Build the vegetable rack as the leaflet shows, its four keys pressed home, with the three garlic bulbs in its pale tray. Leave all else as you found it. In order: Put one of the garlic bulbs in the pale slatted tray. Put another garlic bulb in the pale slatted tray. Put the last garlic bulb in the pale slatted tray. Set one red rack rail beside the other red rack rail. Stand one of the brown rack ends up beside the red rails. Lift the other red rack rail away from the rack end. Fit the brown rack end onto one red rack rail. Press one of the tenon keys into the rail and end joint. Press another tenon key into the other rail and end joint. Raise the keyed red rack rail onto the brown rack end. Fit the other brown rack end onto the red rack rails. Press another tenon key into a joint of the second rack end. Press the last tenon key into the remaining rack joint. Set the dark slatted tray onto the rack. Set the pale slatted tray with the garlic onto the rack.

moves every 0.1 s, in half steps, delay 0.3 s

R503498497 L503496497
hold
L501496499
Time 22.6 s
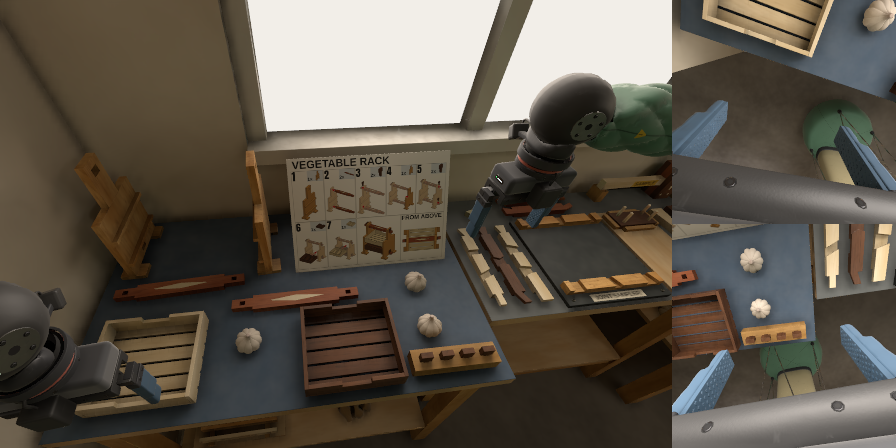C546 R575601346500600500598500522110e701561338 L426621280500600500598500522110e394590160

L501498499
hold
L503500497500498500500
L503500497
L501502499500498500500
L501502499e498502510
L501502499500498500500
L503504497501496501500
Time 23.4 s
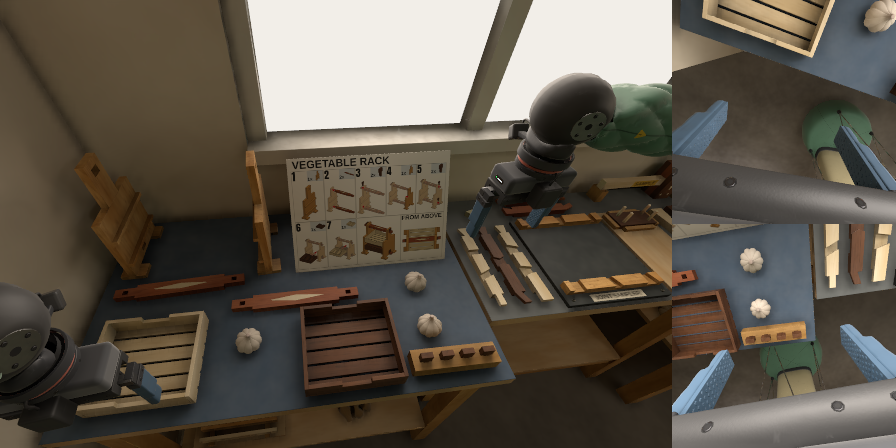C546 R575601346500600500598500522110e701561338 L426622280500600500597500522110e394590160

L503506497
L501506499500498500500e497502506
L501506499500496500500e498506510
L503508500500496500500e498506513
L504506499500496500500
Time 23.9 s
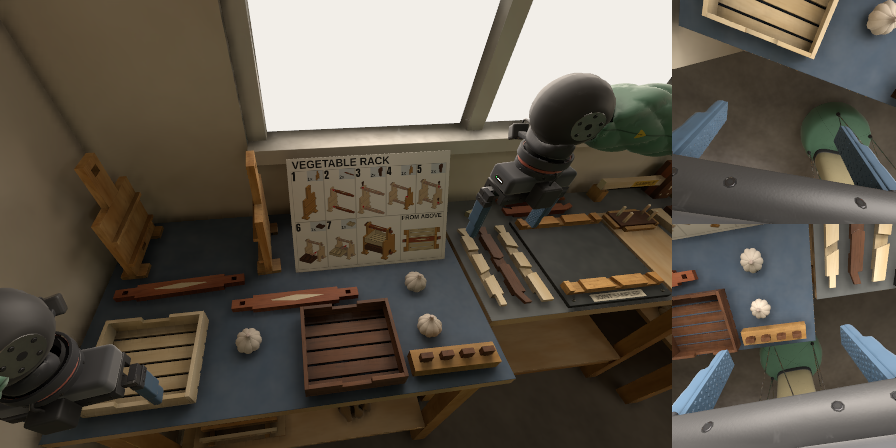C546 R575601346500600500598500522110e701561338 L426624280500600500597500525110e394592160

L504508499501496499500
L506510500501496499500e498504507
L507510502500496500500e498508516
L506510503500496500500e497504511
L506512503500496500500e497500511
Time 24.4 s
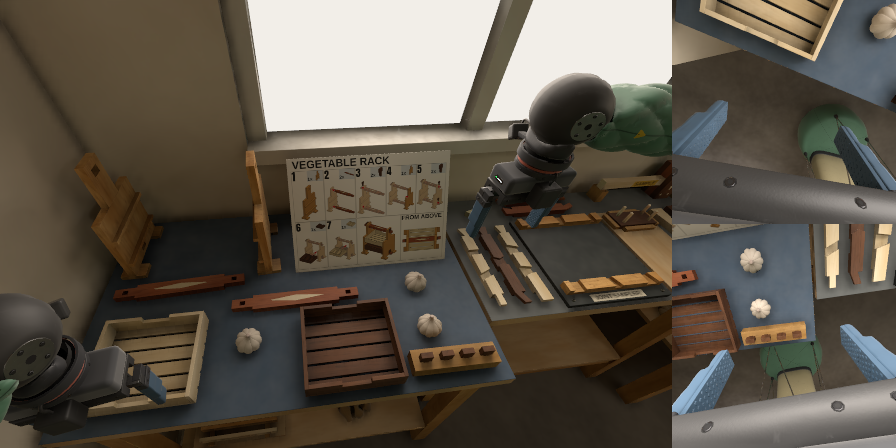C546 R575601346500600500598500522110e700561338 L426627280501600500596499528110e395596160

L508514503500496500500e497504511
L510510504501496499500e498504516
L511512506e498504518
L511512506500496500500e497504517
L513512507e495500515
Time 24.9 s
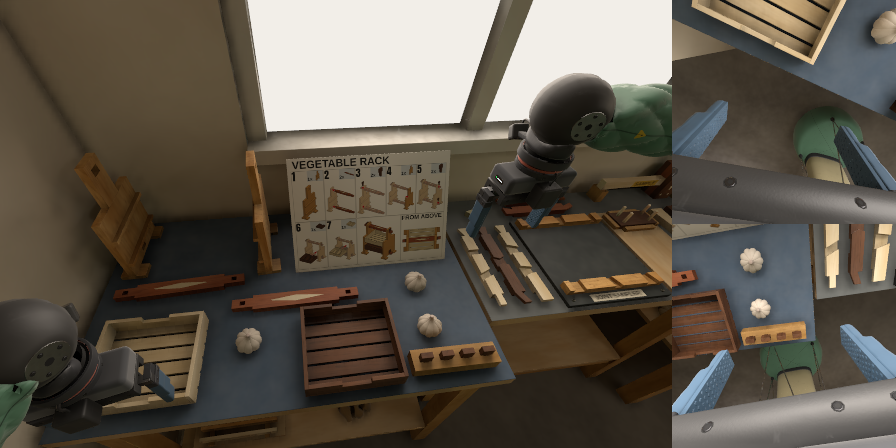C546 R575601346500600500598500522110e700561338 L427631282501600500595499532110e395601162

L514512509501498499500e497502517
L515512510501496499500e497504520
L515512510e497504523
L518512510e497504523
L520512512501498501500e497504523
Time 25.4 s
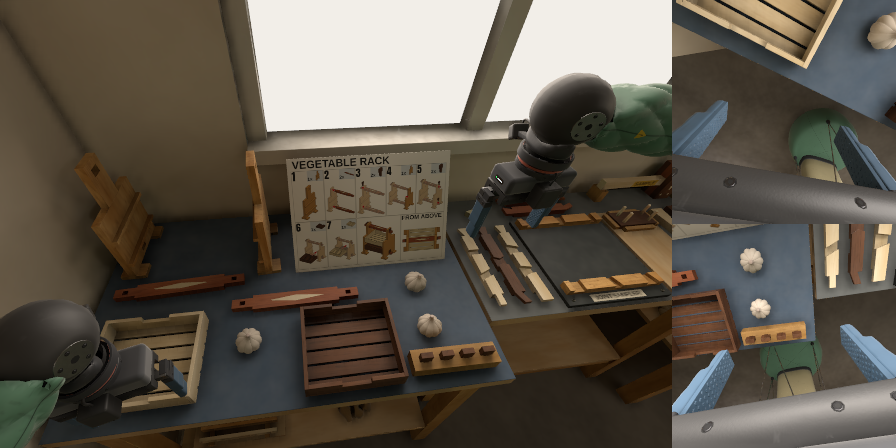C546 R575601346500600500598500522110e700561338 L430635284502600501594498535110e395606165

L521512513e497506525
L519510515501498499500e498510527
L519508515501498499500e498510527
L521508513
L522508515501500501500
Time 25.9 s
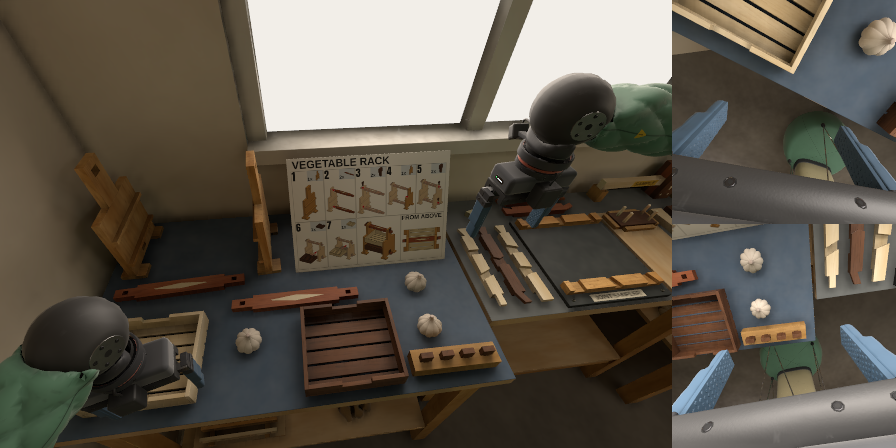C546 R575601346500600500598500521110e700561338 L434639288501600501593498537110e395610170

L522508518e502522537
L524506519501500501500e500518538
L524504519e501522535
L525504518501500501500e503526538
L525502518503500503500e503522538
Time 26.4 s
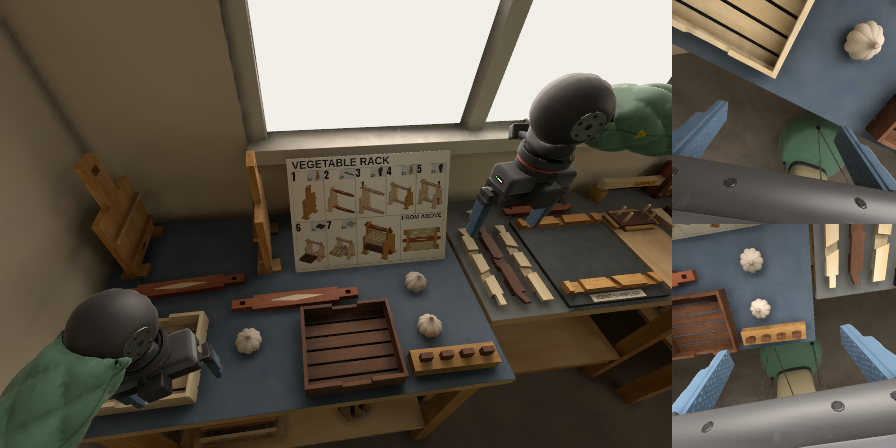C546 R575601346500600500598500521110e700561338 L439643293501600502593498538110e395612177

L522502518e503518538
L522502518501500501500e503518538
L524500516500500503500e503514541
L525500518501500504500e502512540
L522498518503502503500e503512538
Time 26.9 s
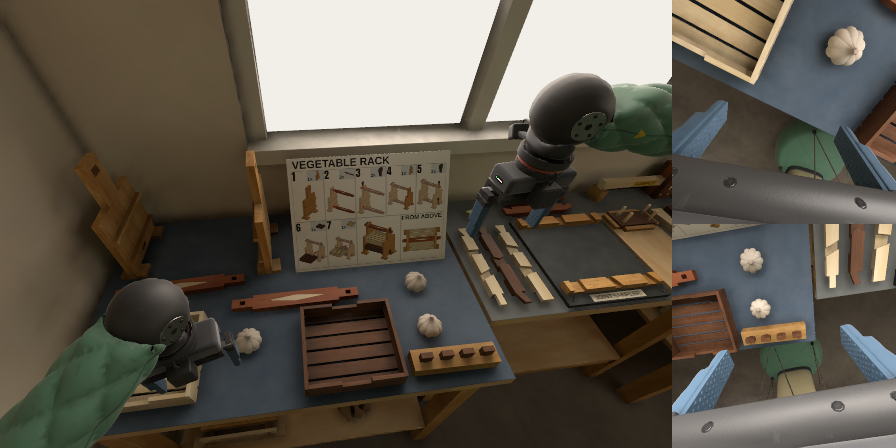C546 R575601346500600500598500522110e700561338 L445644299499600503593500538110e395614185

L521498516503502503500e503510535
L521498516e503510535
L521498513501500504500e503506538
L521496513e503504538
L518494513501502504500e503504535
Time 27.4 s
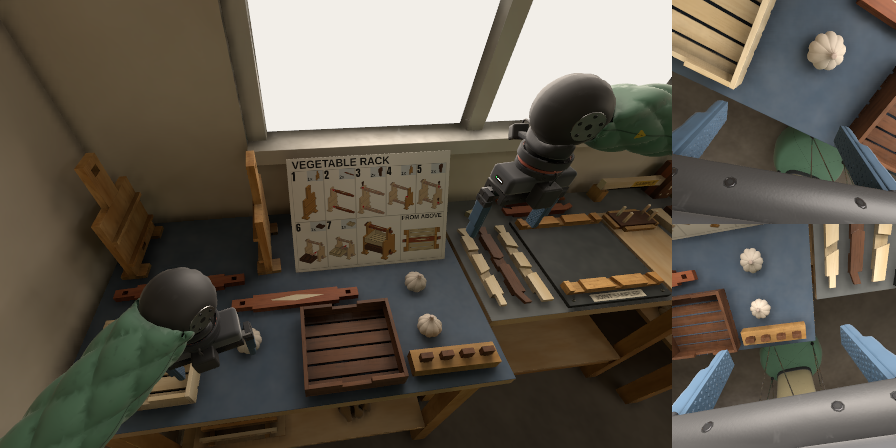C546 R575601346500600500598500521110e700561338 L452645305496600504593502537110e395614194

L517496512e503502533
L515496510501500504500e502504528
L515494510e503502530
L515494510503502503500e505500531
L514494509503502503500e504500527
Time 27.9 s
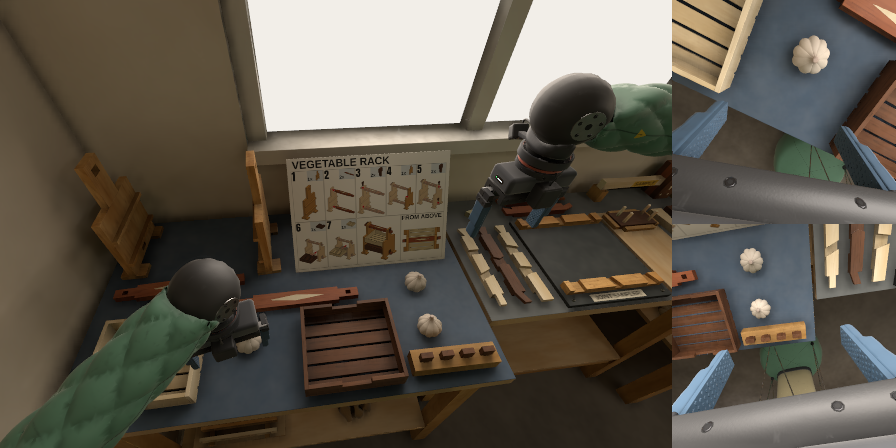C546 R575601346500600500598500521110e700561338 L456645309493600505593505536110e395613201

L513496507500500503500e504502527
L511496506500500503500e505500528
L510494507e502500523
L508494506501502501500e504500521
L507494504e504502518
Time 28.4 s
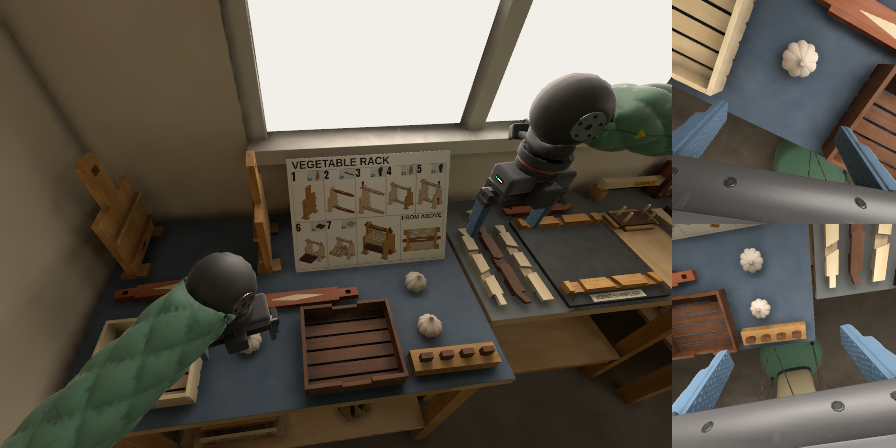C546 R575601346500600500598500521110e700561338 L459645312490599506593508536110e395611207

L507496502500500503500e502504517
L507496502e502504517
L507496502501500501500
L504496502
hold
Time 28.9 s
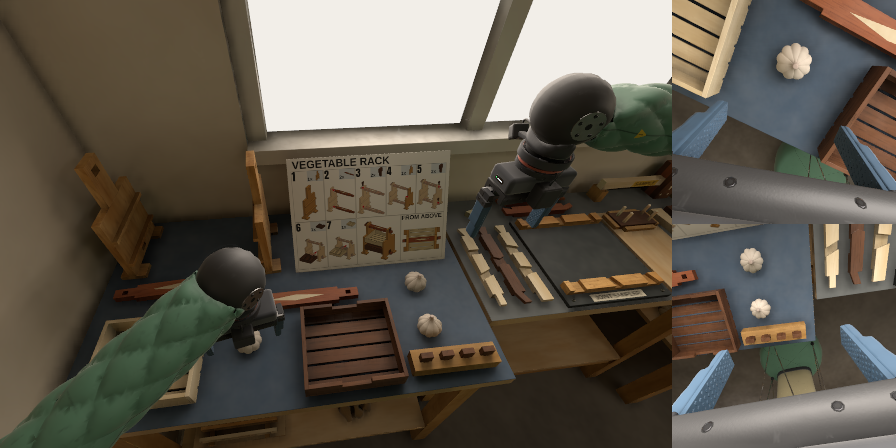C546 R575601346500600500598500521110e700561338 L461644313488599506593509535110e395610209

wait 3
L503494497
L506492497
hold
hold
R507490507498512504500 L497508508501494499475
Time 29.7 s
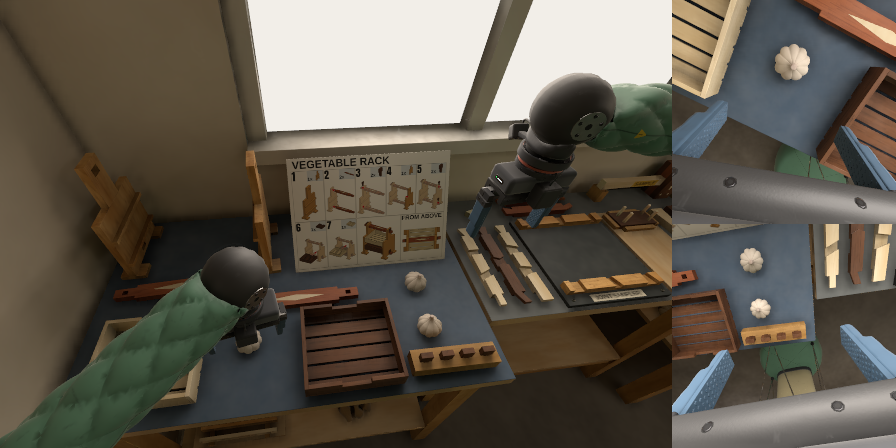C546 R575601346500600500598500522110e700561338 L461644314488599507593509535110e395610210

R510482516498526507500 L490520521502486496500
R512476522496542510500 L484536532497474491500
R513470526491552514500 L479548539496464487500
R515470527488558514500e524502488 L479552539496464487500
R513472526487562512500e520500489 L482550534497468489500
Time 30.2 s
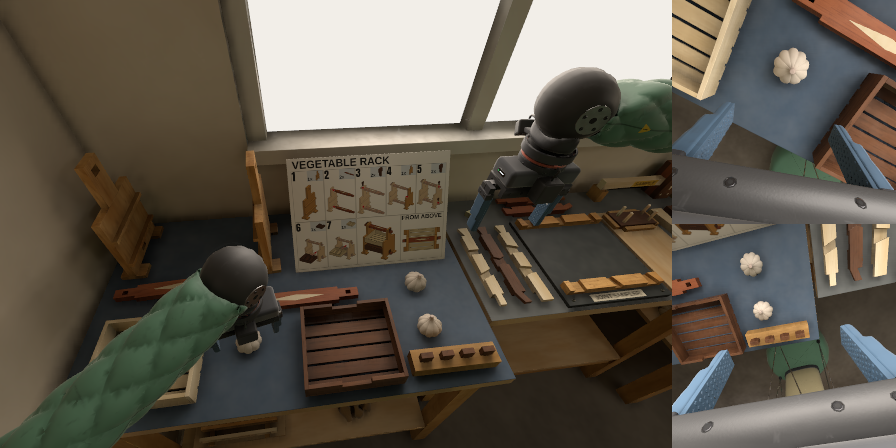C546 R576599349497600499600503508110e704561337 L460647317490599506590507543085e396613212

R513472526487560512500e520502489 L490540521497478491500
R513472526486562514500e520504489 L494528508499486496500
R513472526484562515500e520506489 L500512503500492500500
R513472526483560514500e520506489
R512472527483560514500e516504490 L501496499500500500500
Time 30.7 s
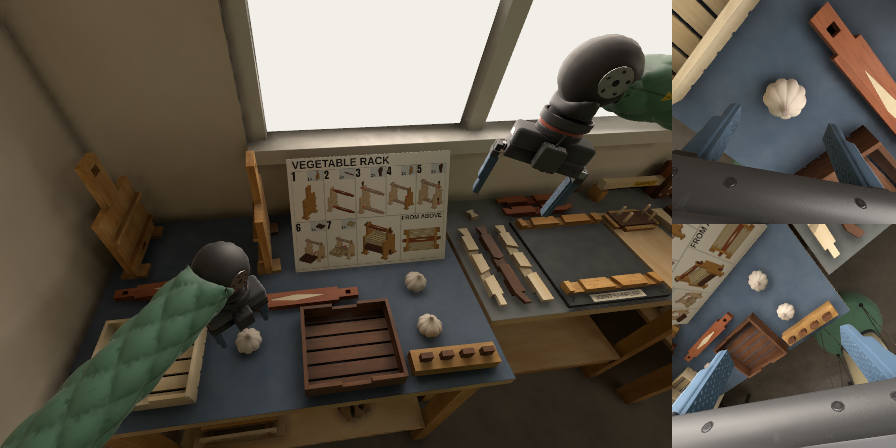C546 R579591357482598493587512452110e711560333 L455661326499600500575500566085e398619214

R512470530481560515500e517504489 L501496499
R513468529480556514500
R515470527481550512500
R514474523484538510500
R511480517488526508500
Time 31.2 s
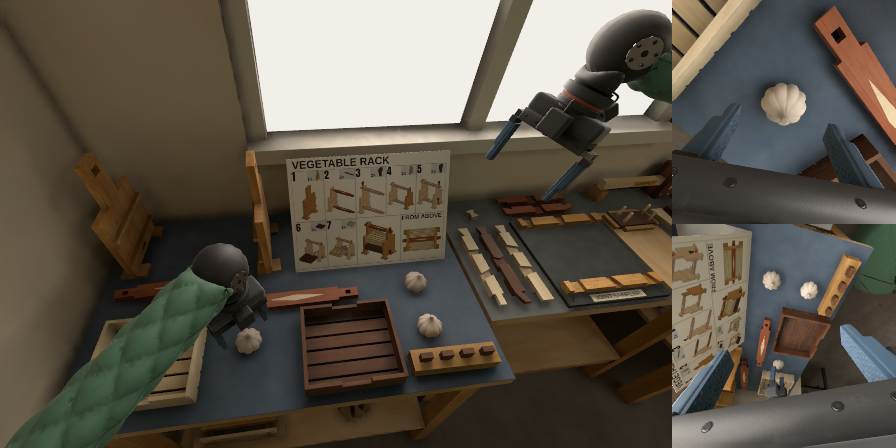C546 R582585364466594492549510413110e718560329 L455662326500600500574500568085e398619214

R505488509496514504500
hold
R503498497500500500500
hold
L503500497
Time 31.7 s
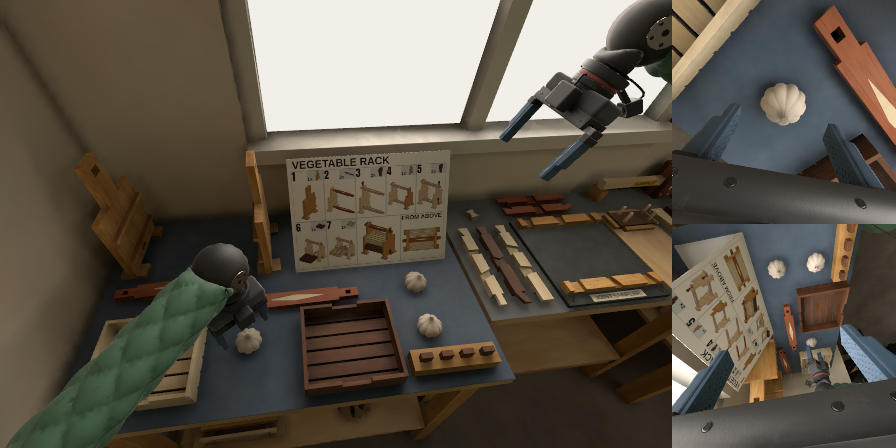C546 R584580370457590492518500402110e721560326 L455662326500600500574500568085e398619214

L503512497
L503528497
R501496499 L503540497
L500546497e504514502
L501542499
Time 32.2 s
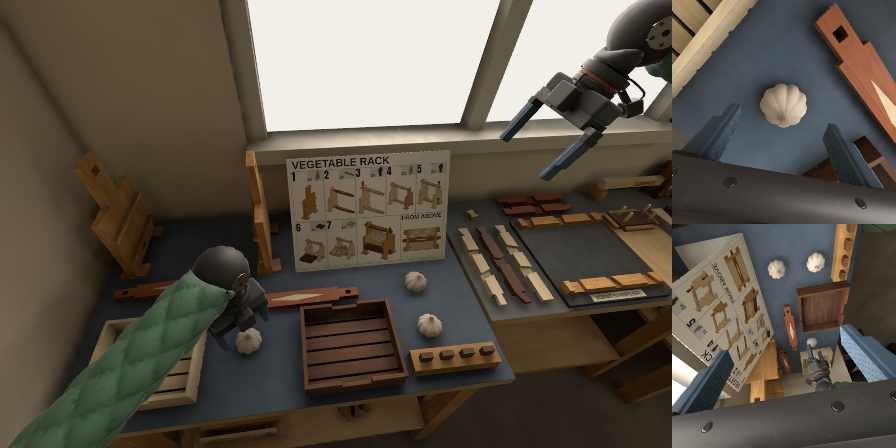C546 R584580370457590492519500402110e721560326 L455666326500600500574500568085e398620213

R503498497 L501530499
L503516497
L503502497501500499460
L501496499501500499460
L501496499500500500460
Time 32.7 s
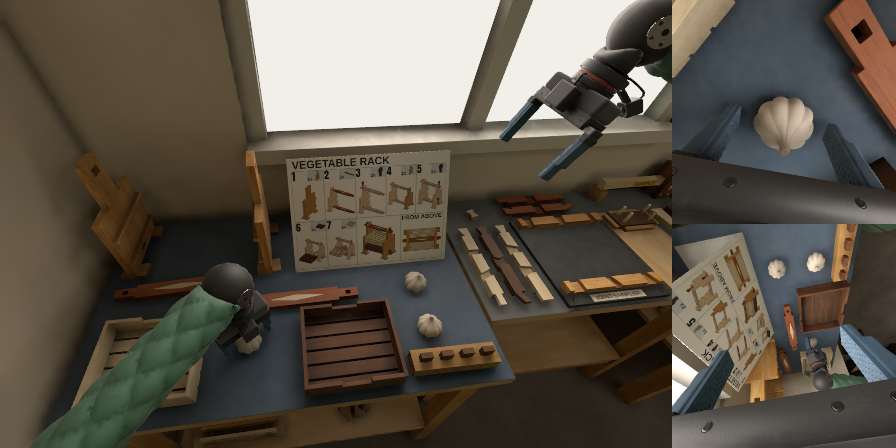C546 R584580370457590492519500402110e721560326 L455676326500600500574500568085e399622213

L501498499500500500460
L503498500500500500460
L501496499500500500490
L501494499500500500490
L501478499500500500490
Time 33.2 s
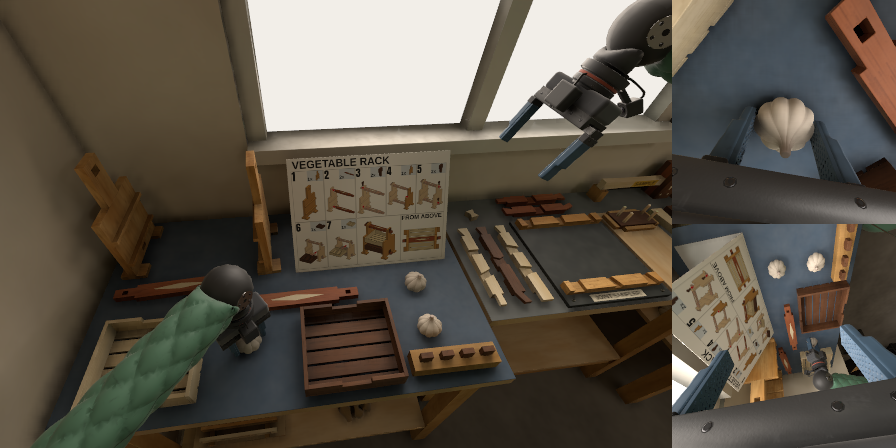C546 R584579370457590492519500402110e721560326 L455676326500600500574499567056e399622212

L500460497
L485452490501500501500
L465452481501496501500
L439448467504486502500
L420448457506476500500
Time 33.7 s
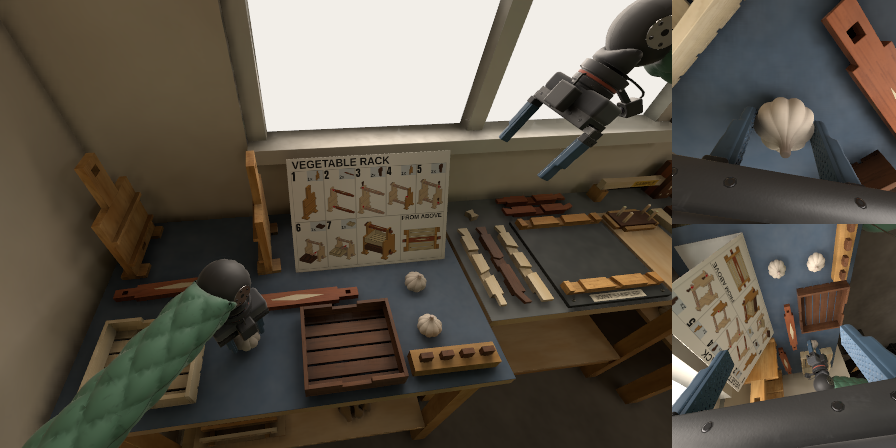C546 R584580370457590492519500402110e721560326 L454671326500600500574499567056e398621212

L406458454504466499500
L405474458500460500500
L405486461497462500500
L412496465496470498500
L436506473496480498500
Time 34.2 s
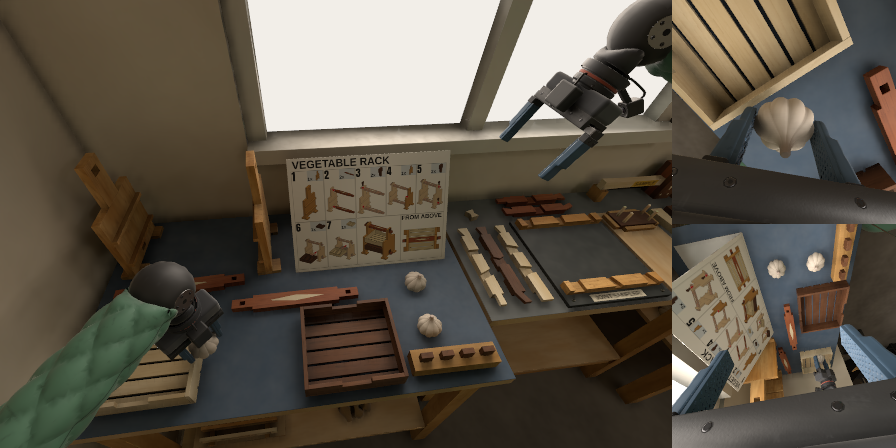C546 R584579370457590492519500402110e721560326 L434659316500600504558497581056e393607196

L462508483497486500500
L485504490
L497498494
hold
hold
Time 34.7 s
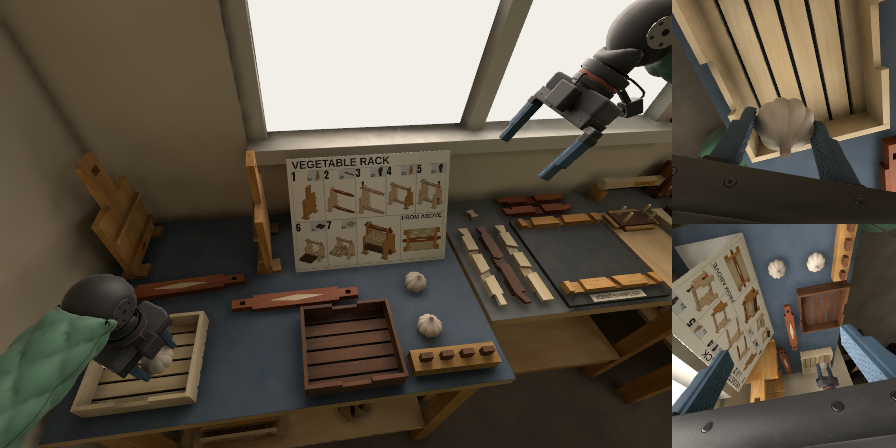C546 R584580370457590492519500402110e721560326 L416661309500600500539500592056e391598184

L504514499
L504534499499500501500
L503546500
L500548500
L500540497
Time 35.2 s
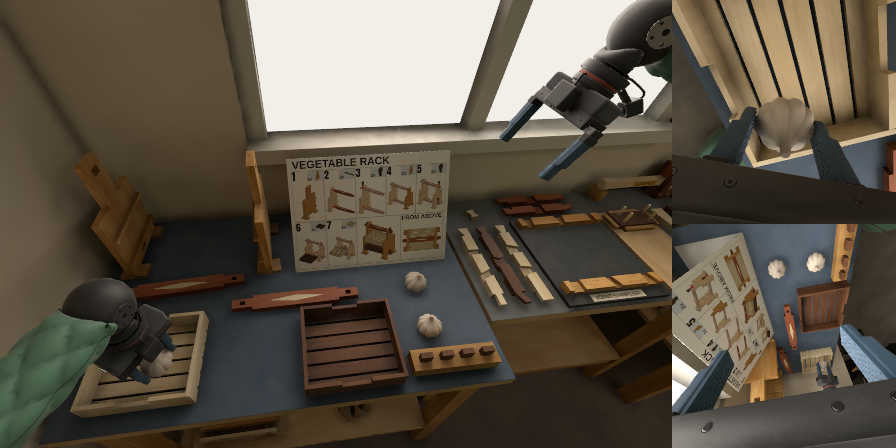C546 R584579370457590492519500402110e721560326 L416665309500600500539500592056e392599185

L503526497
L503510497
L503500497500500500510
hold
hold
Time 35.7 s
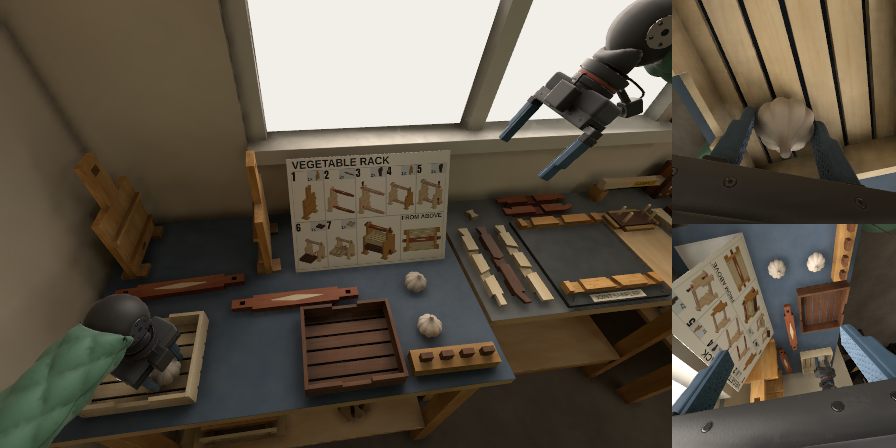C546 R584580370457590492519500402110e721560326 L416674309500600500539501592056e392602186

hold
L501494499
L501476499
L501456499
L501444499
L506440500e498492510
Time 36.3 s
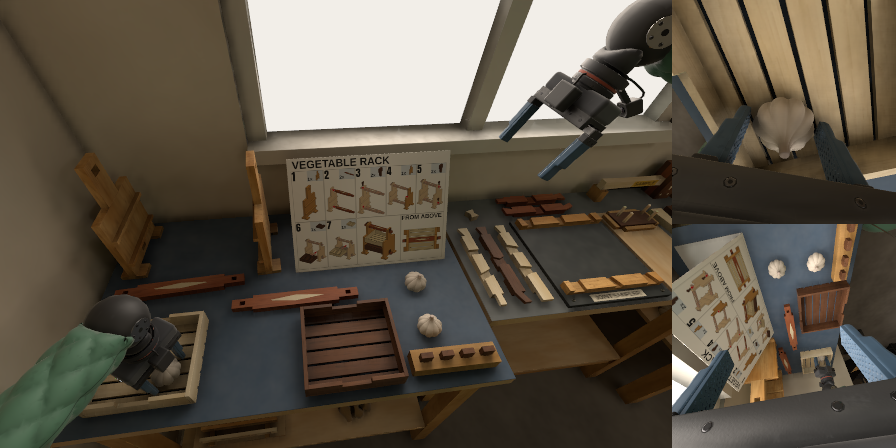C546 R584580370457590492519500402110e721560326 L416674309500600499539501592066e392602186

L518446502
L537454507
L566464512500500497500
L589464518
L604470522499502496500
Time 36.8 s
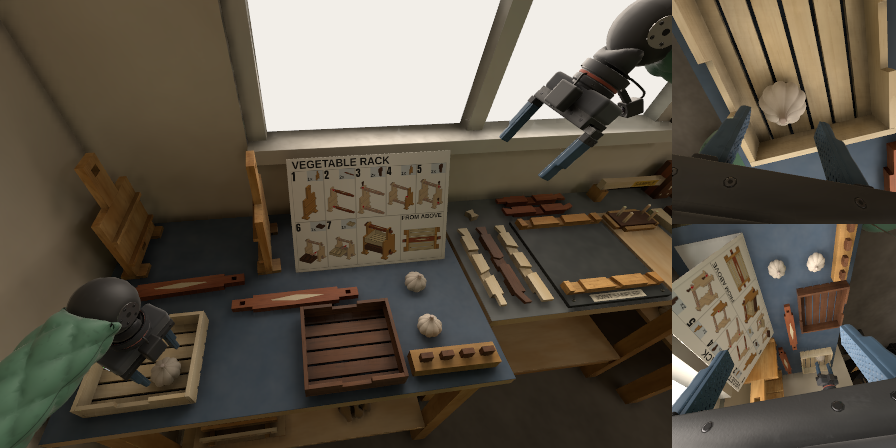C546 R584579370457590492519500402110e722560326 L419660309500600500539500592066e392598186

L607474522499506496519
L611478521499510496500
L613480520499510496500
L613484520499510496500e523550588
L613488520499510496500e527550590
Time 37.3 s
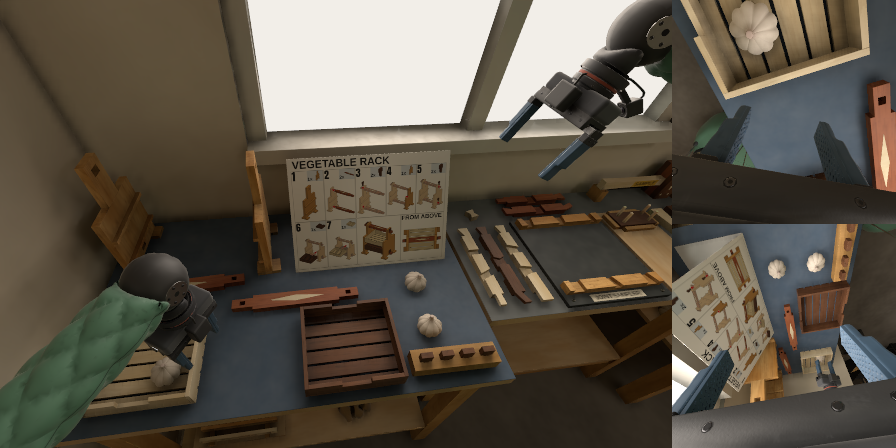C546 R584580370457590492519500402110e721560326 L441653314503600499540500591066e393607197

L613490520499512493500e533548593
L613492520499514493500
L613494520500514494500
L611494518500514494500e539526593
L613498517500516494500e537510591
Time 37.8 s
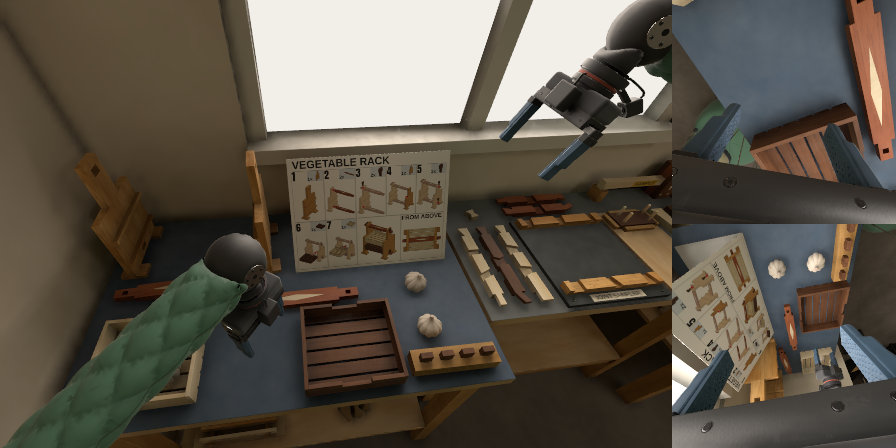C546 R584580370457590492519500402110e721560326 L474650321507600497551499586085e401622223

L610498517502518496500e544518590
L609502515502520496500e553532588
L611504516502524496500e550514590
L613506514503530497500e550498593
L607506514506532500500e554504586
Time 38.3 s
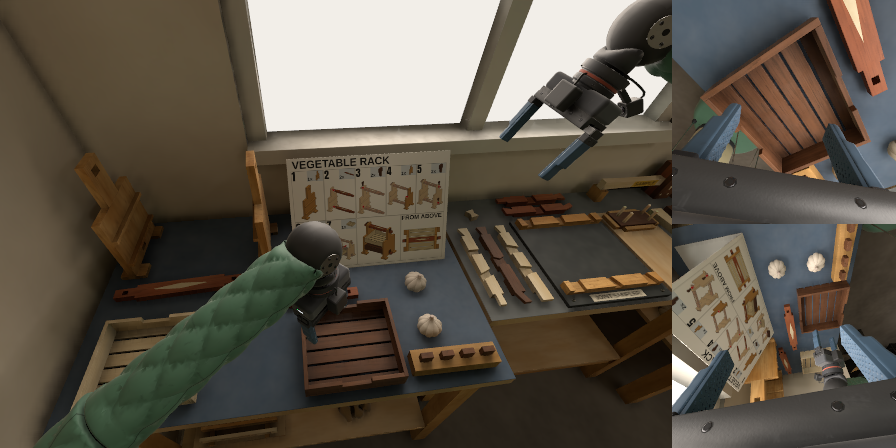C546 R584580370457590492519500402110e721560326 L505650327511599496564496577085e412627247

L606508513506536503500e566508589
L607508514507540507500e568484598
L604510517508542509500e568474595
L599512519507540510500
L584520516505532509500
